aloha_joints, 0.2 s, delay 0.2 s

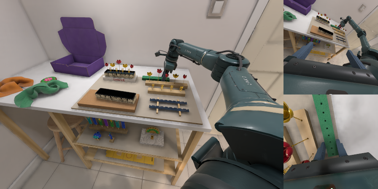R joints 93 60 -92 49 -80 81 -58, 552 -542 829, 20 12 -97, 72 -69 6, 34. L joints 62 51 3 140 -71 88 41, 294 147 1107, 45 -78 -43, -77 -58 27, 110. Torso joints 242. Base. Head -35 37. Camera 100 -50 1185, 65 -46 -60, -58 -82 0
[1.083, 0.897, 0.051, 2.436, -1.241, 1.529, 0.718, 1.00, 1.622, 1.054, -1.612, 0.858, -1.399, 1.416, -1.019, 0.31, 0.242, 0.000, 0.000, 0.000, -0.616, 0.644]

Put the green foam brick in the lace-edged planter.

[1.082, 0.897, 0.052, 2.437, -1.241, 1.529, 0.718, 1.00, 1.638, 1.053, -1.610, 0.857, -1.404, 1.434, -1.016, 0.30, 0.242, 0.000, 0.000, 0.000, -0.615, 0.644]
